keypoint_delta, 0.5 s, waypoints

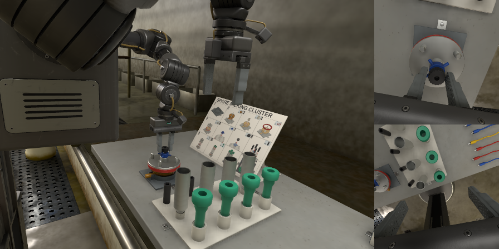R 83 80 532, 0 100 0, 44 0 -90, 110. L -59 346 830, 0 100 0, -87 0 -50, 34. Base. Camera 460, 2 29 96, 100 -7 0

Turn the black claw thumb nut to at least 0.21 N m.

R500500500 L500501501551499471449499525 B500500500
